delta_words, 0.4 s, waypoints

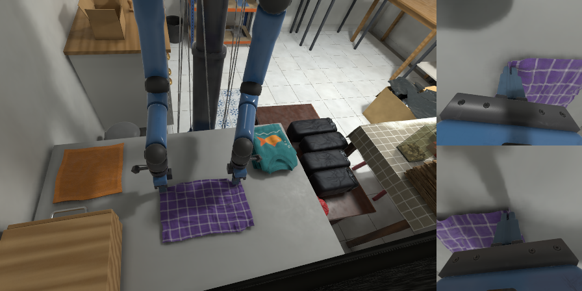R -149 873 393, 2 99 -12, -20 12 97, 3. L 165 873 443, 3 99 -13, 14 -13 -98, 2. Base. Camera 900, 8 81 59, 99 -10 0

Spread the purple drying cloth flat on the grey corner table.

R left 21 down 1 away 58 tipnear 2 open 2 L left 21 down 1 away 69 tipnear 2 ccw 3 open 1 B500500500
